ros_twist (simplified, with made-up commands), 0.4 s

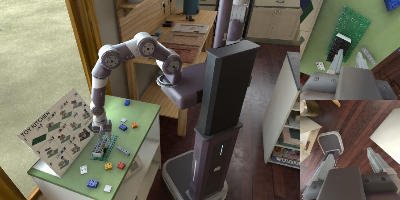R 262 -397 305, 0 0 -100, 0 -100 0, 94. L 99 570 85, 0 0 -100, -34 -94 0, 38. Base. Camera -754 634 945, 74 -30 -60, -41 -91 -5

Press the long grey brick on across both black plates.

right_twist: {linear: {x: 0.000, y: 0.000, z: 0.000}, angular: {x: 0.00, y: 0.00, z: 0.00}}
right_gripper: {position: 0.094}
left_twist: {linear: {x: -0.051, y: -0.059, z: -0.023}, angular: {x: 0.01, y: 0.00, z: 0.73}}
left_gripper: {position: 0.029}
cmd_vel: {linear: {x: 0.000, y: 0.000}, angular: {z: 0.000}}
